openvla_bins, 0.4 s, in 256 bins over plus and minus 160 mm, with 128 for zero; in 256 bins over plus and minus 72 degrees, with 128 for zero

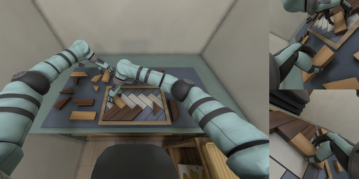R -112 59 549, 0 59 81, -70 58 -42, 41, tips 13 11 105, 20 65 105, 5 65 106. L -195 -108 631, 0 59 81, -100 -5 4, 39, tips 13 -12 105, 20 -64 105, 5 -63 106. Base. Head 0 45. Camera 512, 0 -59 -81

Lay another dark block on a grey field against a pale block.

128 124 122 128 128 128 162 128 123 128 128 133 128 128 133 128 128 128 128 128 128 128 76 128 128 128 128 128 128 128 128 128 128 128 128 128 128
